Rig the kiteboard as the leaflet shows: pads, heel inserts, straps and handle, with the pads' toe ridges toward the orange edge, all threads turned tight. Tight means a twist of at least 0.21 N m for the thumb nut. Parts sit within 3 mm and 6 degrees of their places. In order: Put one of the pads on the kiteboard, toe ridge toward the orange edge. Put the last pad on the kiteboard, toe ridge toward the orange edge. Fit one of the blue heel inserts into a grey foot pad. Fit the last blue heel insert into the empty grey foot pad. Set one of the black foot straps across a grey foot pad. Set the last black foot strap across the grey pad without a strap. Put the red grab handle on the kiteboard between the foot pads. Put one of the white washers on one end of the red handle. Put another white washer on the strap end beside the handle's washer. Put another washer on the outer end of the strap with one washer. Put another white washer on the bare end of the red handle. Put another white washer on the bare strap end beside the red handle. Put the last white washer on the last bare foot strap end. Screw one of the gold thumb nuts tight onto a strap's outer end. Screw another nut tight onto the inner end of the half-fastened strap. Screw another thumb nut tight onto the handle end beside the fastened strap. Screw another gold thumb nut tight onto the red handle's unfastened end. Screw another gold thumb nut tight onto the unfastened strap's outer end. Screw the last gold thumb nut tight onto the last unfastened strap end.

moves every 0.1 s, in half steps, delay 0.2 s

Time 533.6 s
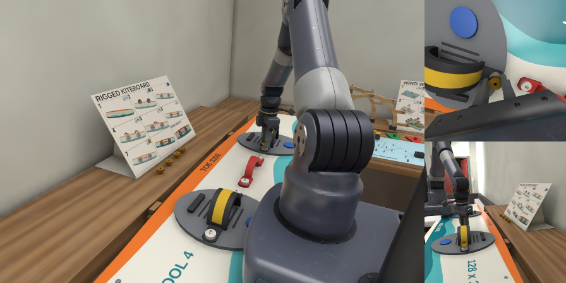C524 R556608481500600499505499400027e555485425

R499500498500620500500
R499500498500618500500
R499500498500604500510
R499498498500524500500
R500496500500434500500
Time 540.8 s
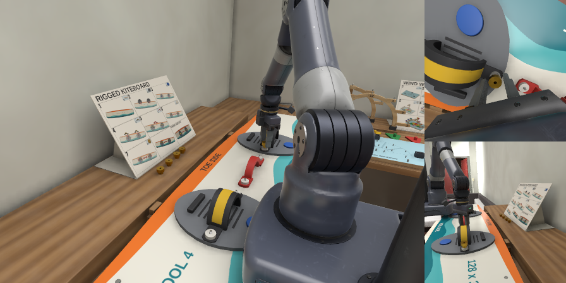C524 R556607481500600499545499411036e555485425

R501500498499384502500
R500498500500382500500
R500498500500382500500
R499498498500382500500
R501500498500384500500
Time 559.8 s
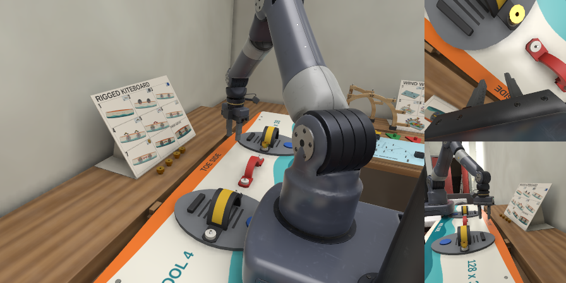C524 R522600481501600499561499421043e538483422

R434506499499436502500
R434506501502434501500
R434508501502436501500
R432508501499436502500
R430508500499434502500
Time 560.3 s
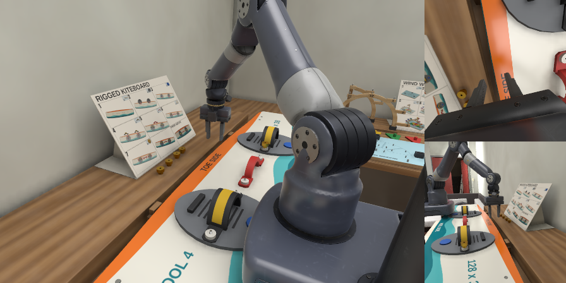C524 R502602481501600500597499477043e526488422

R430510500500434500500
R428512500500436500500
R428512500500442500500
R432514499500446500500
R446512501501462502500
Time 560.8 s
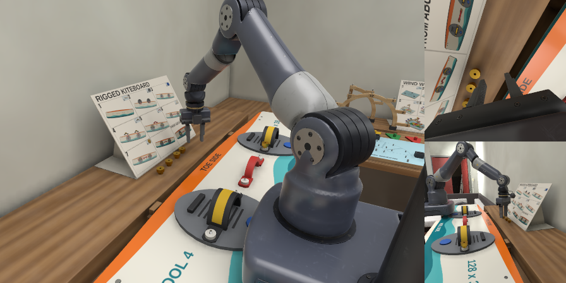C524 R485605481500600499595500532043e518494423

R465510501501478502500
R482508499
R492504498500498500500
hold
hold
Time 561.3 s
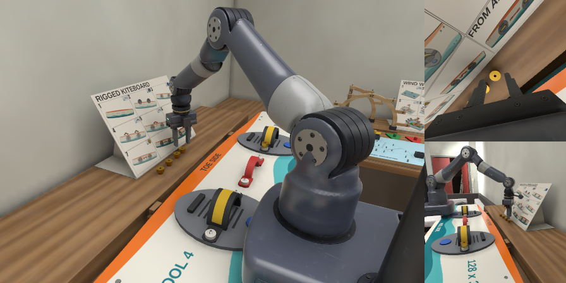C524 R473608482500600500584500555043e511500423

hold
hold
hold
R504498499
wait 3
R500510500
R499522502
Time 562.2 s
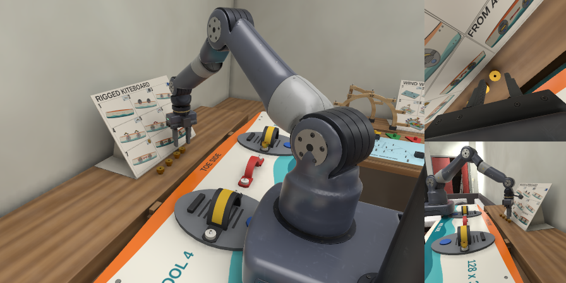C524 R474608481500600499584500555043e511501424

R499526502
R500524500
R502522499
R502518499
hold
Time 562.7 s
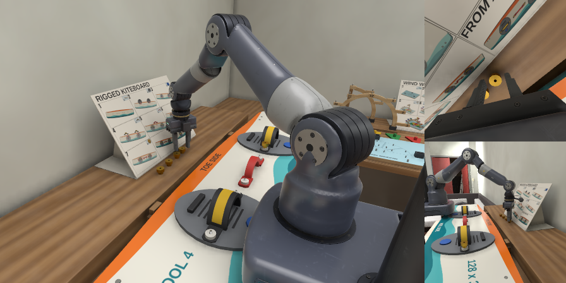C524 R473615482500600499584500555043e509505425

R501502498
hold
R501500498500500500460
R502498499500500500460
R502498499500500500460
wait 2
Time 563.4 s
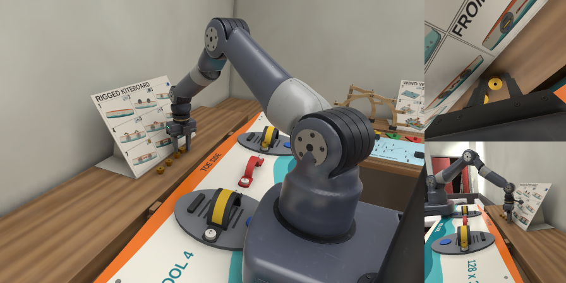C524 R473617482500600499584500555043e509506426

R501498498500500500466
hold
hold
hold
hold
R511482497500494500500
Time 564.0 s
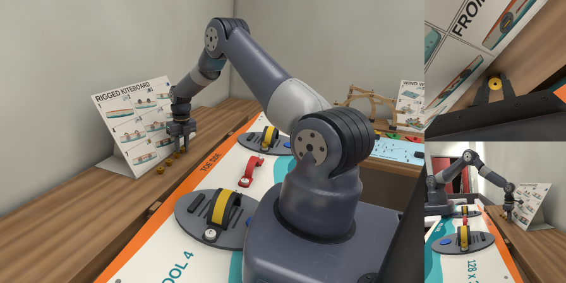C524 R473617482500600499584500555027e509506426

R525466492500484500500
R547462485500466500500
R570468477500450500500
R581474473500438500500
R579480473500436500500
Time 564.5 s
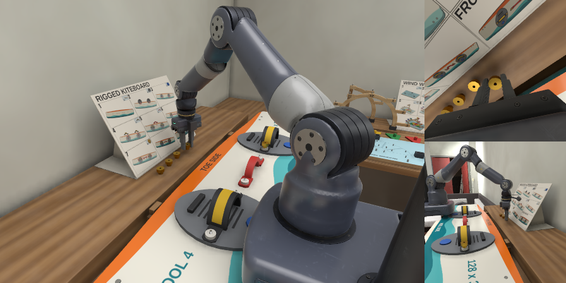C524 R483610479500600500568500573027e515496423

R577484474500434500500
R576486476500434500500
R574488478501434498500
R574488476501434498500
R574490476500432500500
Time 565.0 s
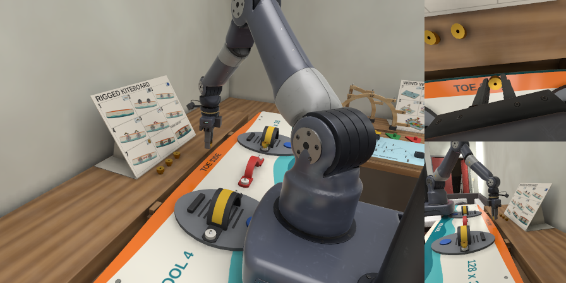C524 R502606474499600500520501598027e524487421

R572492475500434500500
R574492476501434498500
R577492474501432498500
R577492474498432499500
R579494475500436500500
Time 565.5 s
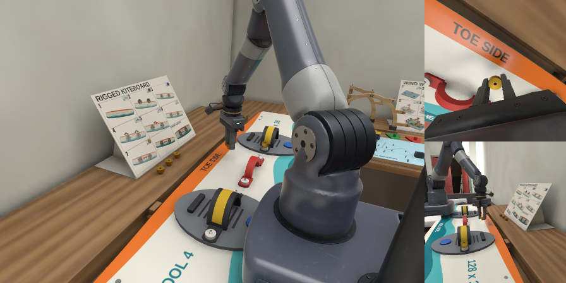C524 R522604468500600500458500591027e535480417

R577496474500442500500
R570498477501448498500
R552500482501466498500
R536502489500480500500
R520504493
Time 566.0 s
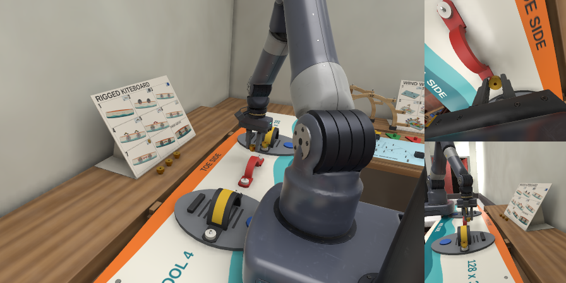C524 R542603462500600499417500556027e546475415

R509504496
R502502499
hold
hold
hold
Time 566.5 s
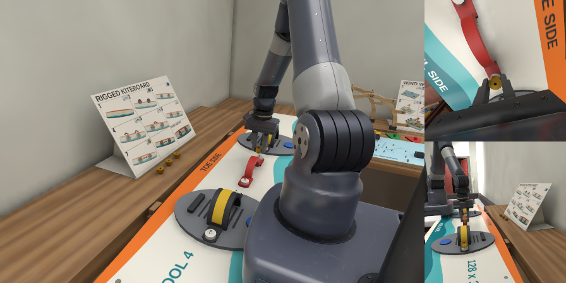C524 R546604461500600499414500552027e549475415

hold
hold
R498500499
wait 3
R505502503
R511506507
R511512507
R505516503
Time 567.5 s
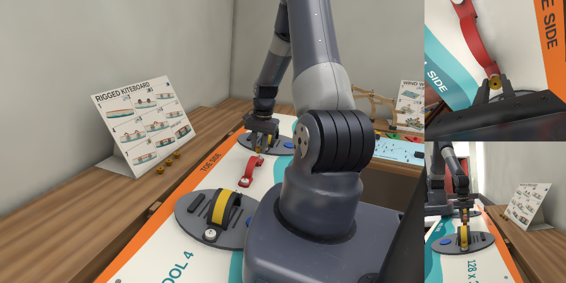C524 R546605461500600499414500552027e549475415

R502516501
R502514501
hold
hold
hold
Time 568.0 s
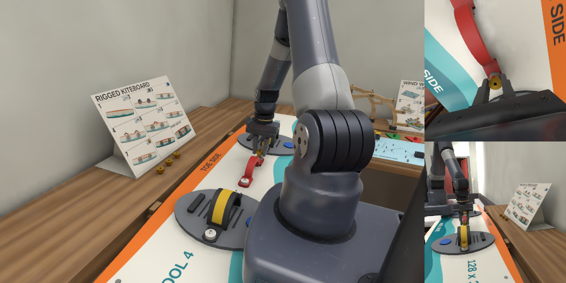C524 R548609462500600499414500552027e550478418

R500500500502548501500
R500500500502598501500
R500500500500616500500
R500500500500620500500
R500500500501620498500
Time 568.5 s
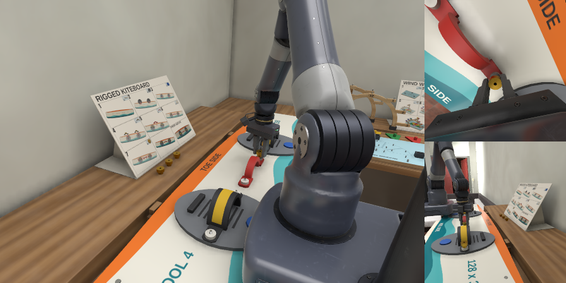C524 R548609462500600499438500578027e550478418

R501500498501616498500
R501500498500618500500
R501500498500618500500
R501500498500618500500
R501500498500616500500
